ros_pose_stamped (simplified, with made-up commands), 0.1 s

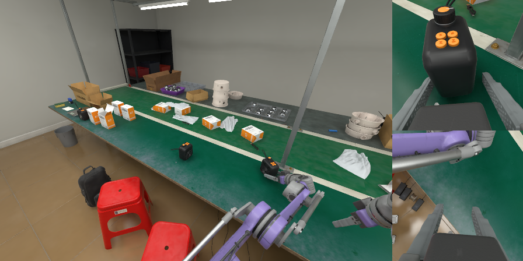R 501 305 247, 15 37 -92, 99 1 16, 46. L 558 717 33, -3 83 -55, 100 4 0, 80. Camera -24 89 769, 15 85 -51, 99 -17 0
right_pose: {position: {x: 0.5015, y: 0.3054, z: 0.2474}, orientation: {x: -0.678, y: -0.705, z: -0.190, w: 0.078}}
right_gripper: {position: 0.0461}
left_pose: {position: {x: 0.5575, y: 0.7170, z: 0.0334}, orientation: {x: -0.611, y: -0.635, z: -0.328, w: 0.339}}
left_gripper: {position: 0.0799}

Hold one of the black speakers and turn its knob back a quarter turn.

right_pose: {position: {x: 0.5015, y: 0.3053, z: 0.2474}, orientation: {x: -0.679, y: -0.705, z: -0.190, w: 0.078}}
left_pose: {position: {x: 0.5659, y: 0.7059, z: 0.0283}, orientation: {x: -0.622, y: -0.628, z: -0.330, w: 0.332}}
